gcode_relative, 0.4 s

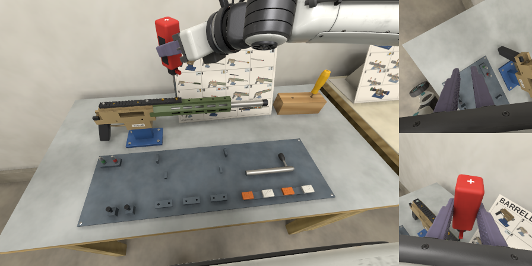R 578 20 1156, 70 58 -42, 64 -77 1, 42. L 350 399 1065, 31 0 -95, 89 -34 30, 22. Base. Head -6 51. Camera 144 -8 1344, 63 -6 -77, -10 -99 0

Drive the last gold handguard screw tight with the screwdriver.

T1 G91 G1 X-0.2 Y-0.8 Z-0.7 A0.0 B0.0 C0.0 S31.7
